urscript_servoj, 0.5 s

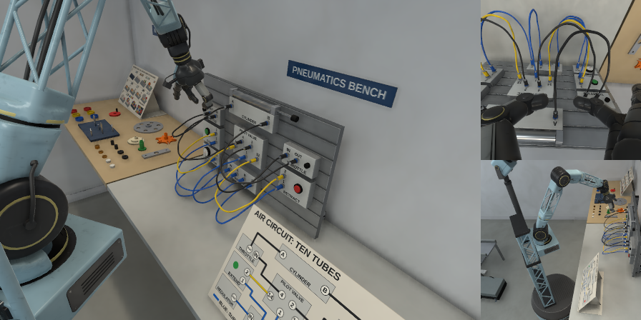R joints 17 25 26 102 -38 43 -27, 785 -13 397, 33 -20 -92, 53 85 0, 41, tips 0 -33 158, 30 124 157, 0 31 160, -30 125 157. Torso joints 602. Base. Camera -202 -471 769, 84 25 -49, 31 -95 5
servoj([0.2909, 0.4382, 0.4608, 1.7836, -0.6585, 0.7440, -0.4661])
rq_move(187)
set_thumb([0.000, -0.033, 0.158])
set_index([0.030, 0.124, 0.157])
set_middle([0.000, 0.031, 0.160])
set_ring([-0.030, 0.125, 0.157])
set_torso([0.602])
set_base([0.000, 0.000, 0.0000])

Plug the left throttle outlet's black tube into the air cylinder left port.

servoj([0.1142, 0.2455, 0.4392, 2.0759, -0.8367, 0.6779, -0.0803])
rq_move(148)
set_thumb([0.000, -0.045, 0.170])
set_middle([0.000, 0.042, 0.172])
set_base([0.000, 0.000, -0.0004])
